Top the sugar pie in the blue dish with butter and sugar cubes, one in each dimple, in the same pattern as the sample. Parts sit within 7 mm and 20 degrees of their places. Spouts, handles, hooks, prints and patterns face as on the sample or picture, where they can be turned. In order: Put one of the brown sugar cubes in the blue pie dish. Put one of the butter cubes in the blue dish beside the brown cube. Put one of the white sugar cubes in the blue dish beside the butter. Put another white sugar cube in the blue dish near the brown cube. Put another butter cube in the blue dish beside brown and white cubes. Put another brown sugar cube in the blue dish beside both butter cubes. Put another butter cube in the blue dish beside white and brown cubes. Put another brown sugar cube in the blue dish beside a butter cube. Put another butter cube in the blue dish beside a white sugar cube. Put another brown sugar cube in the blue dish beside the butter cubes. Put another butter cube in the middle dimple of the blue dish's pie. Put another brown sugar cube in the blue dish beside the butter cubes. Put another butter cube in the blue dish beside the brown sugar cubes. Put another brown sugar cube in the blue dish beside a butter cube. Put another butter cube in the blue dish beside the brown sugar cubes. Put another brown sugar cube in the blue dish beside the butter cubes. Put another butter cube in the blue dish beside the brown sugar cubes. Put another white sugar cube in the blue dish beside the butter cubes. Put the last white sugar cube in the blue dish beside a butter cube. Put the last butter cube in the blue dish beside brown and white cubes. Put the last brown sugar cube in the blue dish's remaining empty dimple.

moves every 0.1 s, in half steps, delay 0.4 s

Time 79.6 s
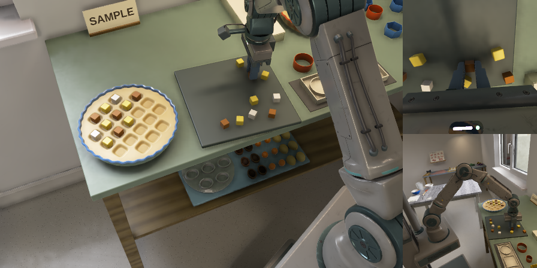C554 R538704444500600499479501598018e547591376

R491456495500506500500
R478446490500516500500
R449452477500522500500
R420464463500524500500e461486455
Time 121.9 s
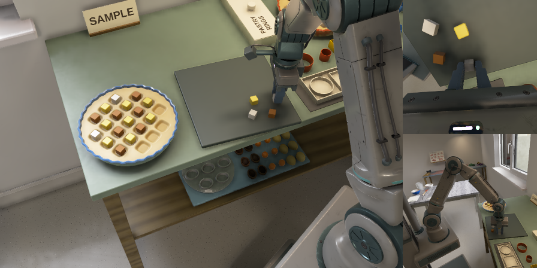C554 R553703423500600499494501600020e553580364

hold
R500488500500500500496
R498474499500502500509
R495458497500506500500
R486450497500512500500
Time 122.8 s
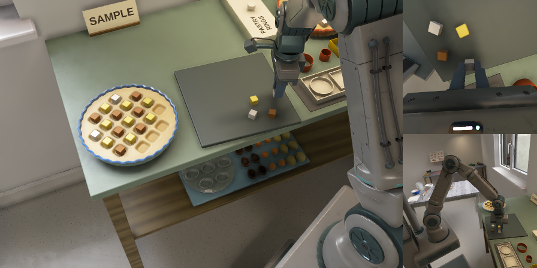C554 R552697423500600499498501600017e553577361

R386490483500520500500
R386494483500520500500
R386498483500522500500
R386502483499522502500e440524485
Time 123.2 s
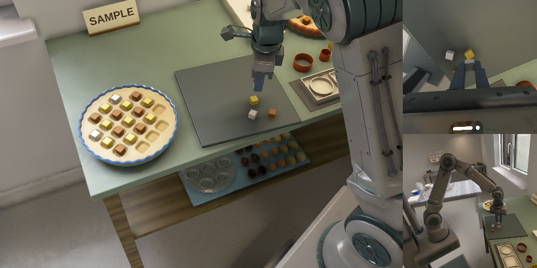C554 R539690421500600499511501599017e549575354

R384504482499520502500e440528485
R386506483500520500500
R397508484500522500500
R410510485501522503500
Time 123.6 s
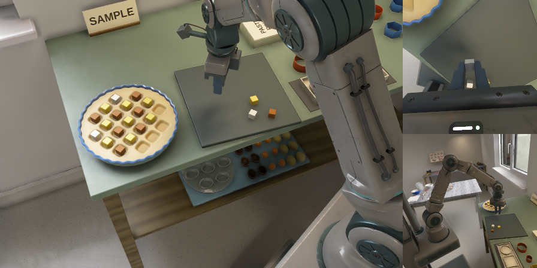C554 R511688417501600499528500596017e539578350

R429514488501520503500
R445516492500520500500
R465518497500516500500
R483516498500512500500
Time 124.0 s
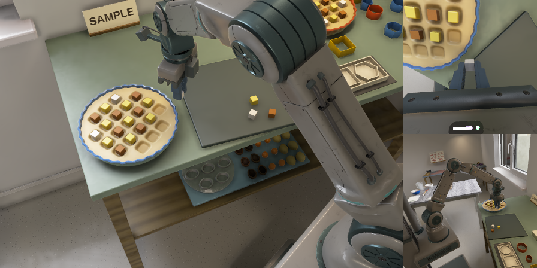C554 R488690413501600499543500590017e526585348

R496508500
hold
R500500500
hold
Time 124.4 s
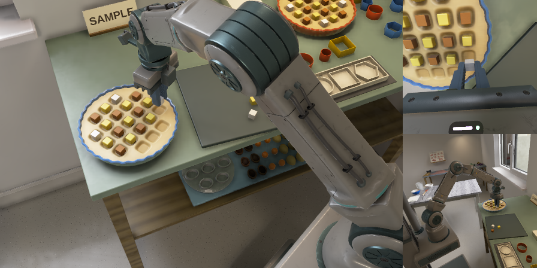C554 R478694412501600499554500584017e519591347

R500502500
R501514498
R501526498
R500530500
R502524501
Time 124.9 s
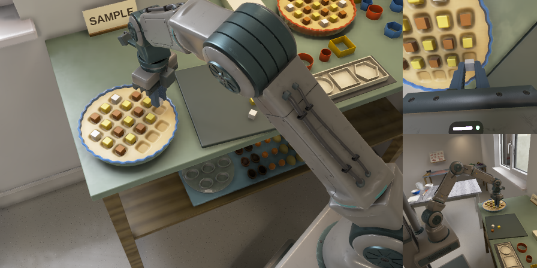C554 R478694412501600499556500583017e518592347

R502516501
R500508500499500502510
hold
hold
